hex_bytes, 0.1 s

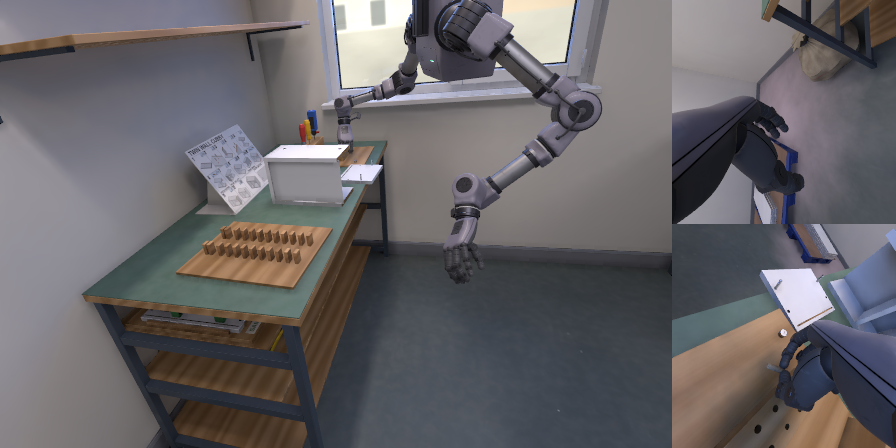R 1 571 1842, -10 97 22, 8 23 -97, 0, tips 15 40 108, 22 57 110, 5 45 63, -12 42 56, -28 40 51. L 286 601 792, 34 83 -45, 85 -6 53, 65, tips 15 -6 124, 24 -87 125, 5 -87 125, -14 -86 122, -36 -87 109. Base. Camera 1417, -5 47 88, 99 11 0

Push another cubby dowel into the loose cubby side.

7858B57597C776482AFF1800800800800800800800800800800800800800800800800800800800800800520800800800800800800800800800800800800800800800800800800
